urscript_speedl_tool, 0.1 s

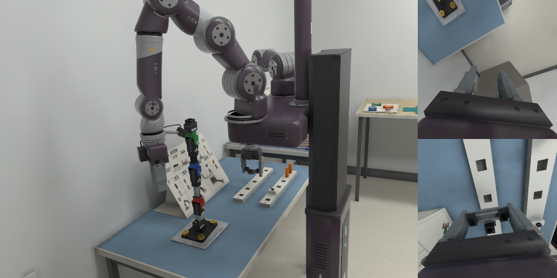R 169 679 1637, 0 100 0, 86 0 -50, 83. L -172 389 901, 1 100 1, 37 0 -93, 48. Base. Camera 762, -2 29 96, 100 8 0

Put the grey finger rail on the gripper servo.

speedl(in_tool([-0.134, -0.007, -0.202, 0.00, 0.00, 0.00]), a=5) # right
rq_move(90) # right
speedl(in_tool([0.000, 0.000, 0.000, 0.00, 0.00, 0.00]), a=5) # left
rq_move(124) # left
set_base([0.000, 0.000, 0.00])
